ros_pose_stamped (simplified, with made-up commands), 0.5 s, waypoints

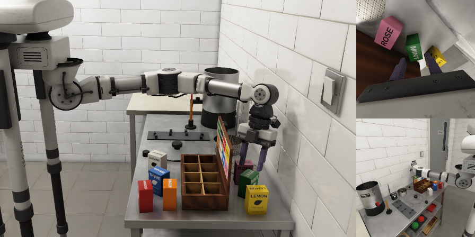R 851 -168 111, -14 -16 -98, 77 -64 0, 50. Base. Camera 590 -1136 607, 3 94 -34, 100 -2 2
pose: {position: {x: 0.8512, y: -0.1678, z: 0.1108}, orientation: {x: 0.901, y: 0.420, z: -0.095, w: 0.042}}
gripper: {position: 0.0501}
base: {forward: 0.0000, left: 0.0000, turn_left: 0.000}

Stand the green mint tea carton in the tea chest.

pose: {position: {x: 0.8503, y: -0.1669, z: 0.0923}, orientation: {x: 0.901, y: 0.420, z: -0.094, w: 0.042}}
